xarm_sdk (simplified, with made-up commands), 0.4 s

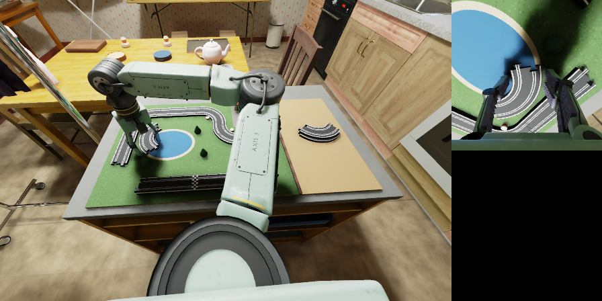R 641 246 867, 0 0 -100, -60 80 0, 66. Base. Head -4 52. Camera 231 -5 1328, 61 -4 -79, -7 -100 0
arm.set_servo_cartesian([640.8, 245.9, 866.5, 179.9, 0.0, -142.9])
arm.set_gripper_position(468)
base.move(0.0, 0.0, 0.0)
head.move(-4.0, 52.1)

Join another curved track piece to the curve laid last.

arm.set_servo_cartesian([640.6, 245.1, 866.5, 179.9, 0.0, -143.0])
arm.set_gripper_position(347)
head.move(-3.9, 52.1)
